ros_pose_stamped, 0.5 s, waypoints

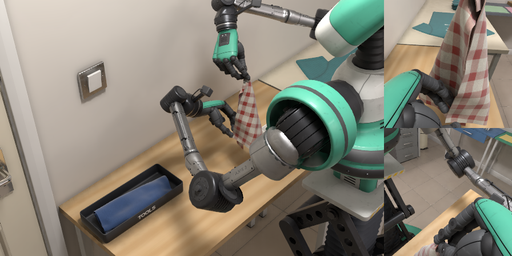R 383 11 343, -37 -21 -91, -42 91 -3, 0, tips 16 41 122, 27 48 125, 5 40 122, -10 43 56, -22 42 51. L 386 50 169, -60 -22 -77, -33 94 0, 20, tips 15 -29 125, 24 -64 126, 6 -64 125, -10 -40 64, -22 -40 58. Base. Camera -503 1033 1227, 58 -53 -62, -69 -72 -3
right_pose: {position: {x: 0.3826, y: 0.0110, z: 0.3430}, orientation: {x: 0.207, y: -0.954, z: 0.063, w: 0.208}}
right_gripper: {position: 0.0000}
right_thumb: {thumb_x: 0.0158, thumb_y: 0.0407, thumb_z: 0.1221}
right_index: {index_x: 0.0267, index_y: 0.0478, index_z: 0.1249}
right_middle: {middle_x: 0.0053, middle_y: 0.0403, middle_z: 0.1219}
right_ring: {ring_x: -0.0101, ring_y: 0.0426, ring_z: 0.0557}
right_little: {little_x: -0.0219, little_y: 0.0417, little_z: 0.0511}
left_pose: {position: {x: 0.3865, y: 0.0501, z: 0.1693}, orientation: {x: 0.159, y: -0.928, z: 0.060, w: 0.333}}
left_gripper: {position: 0.0196}
left_thumb: {thumb_x: 0.0150, thumb_y: -0.0294, thumb_z: 0.1245}
left_index: {index_x: 0.0237, index_y: -0.0639, index_z: 0.1257}
left_middle: {middle_x: 0.0062, middle_y: -0.0642, middle_z: 0.1253}
left_ring: {ring_x: -0.0098, ring_y: -0.0404, ring_z: 0.0642}
left_little: {little_x: -0.0216, little_y: -0.0395, little_z: 0.0579}
base: {forward: 0.0000, left: 0.0000, turn_left: 0.000}

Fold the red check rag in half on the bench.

right_pose: {position: {x: 0.3825, y: 0.0111, z: 0.3431}, orientation: {x: 0.207, y: -0.954, z: 0.063, w: 0.208}}
right_thumb: {thumb_x: 0.0176, thumb_y: 0.0560, thumb_z: 0.1154}
right_index: {index_x: 0.0203, index_y: 0.0368, index_z: 0.1202}
right_middle: {middle_x: 0.0051, middle_y: 0.0360, middle_z: 0.1189}
right_ring: {ring_x: -0.0102, ring_y: 0.0428, ring_z: 0.0553}
right_little: {little_x: -0.0214, little_y: 0.0414, little_z: 0.0515}
left_pose: {position: {x: 0.3788, y: 0.0469, z: 0.1467}, orientation: {x: 0.159, y: -0.928, z: 0.060, w: 0.333}}
left_gripper: {position: 0.0192}
left_thumb: {thumb_x: 0.0147, thumb_y: -0.0291, thumb_z: 0.1243}
left_index: {index_x: 0.0237, index_y: -0.0640, index_z: 0.1257}
left_middle: {middle_x: 0.0062, middle_y: -0.0640, middle_z: 0.1254}
left_ring: {ring_x: -0.0098, ring_y: -0.0405, ring_z: 0.0655}
left_little: {little_x: -0.0208, little_y: -0.0394, little_z: 0.0592}
